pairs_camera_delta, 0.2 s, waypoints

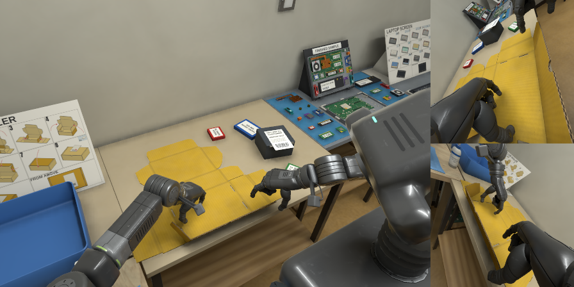R 158 175 889, -20 71 68, -91 -39 15, 52, tips 15 1 124, 15 92 125, 6 44 74, -10 40 66, -21 39 60. L -70 214 921, -2 76 65, -53 55 -65, 46, tips 14 -5 121, 15 -89 122, 6 -44 74, -10 -40 66, -22 -39 60. Base. Camera 1566, 2 -76 -65

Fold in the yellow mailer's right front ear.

R: position x=+2 y=+8 z=+5 rotation rx=-0.1 ry=+0.8 rz=+1.4 grip=+1 thumb thumb_x=+0 thumb_y=+0 thumb_z=+0 index index_x=+0 index_y=+0 index_z=+0 middle middle_x=+0 middle_y=+0 middle_z=+0 ring ring_x=+0 ring_y=+0 ring_z=+0 little little_x=+0 little_y=+0 little_z=+0 | L: position x=-1 y=+12 z=+9 rotation rx=-0.2 ry=-0.3 rz=+0.0 thumb thumb_x=+0 thumb_y=+0 thumb_z=+0 index index_x=+0 index_y=+0 index_z=+0 middle middle_x=+0 middle_y=+0 middle_z=+0 ring ring_x=+0 ring_y=+0 ring_z=+1 little little_x=+0 little_y=+0 little_z=+0 | base forward=+0 left=+0 turn_left=+0.0
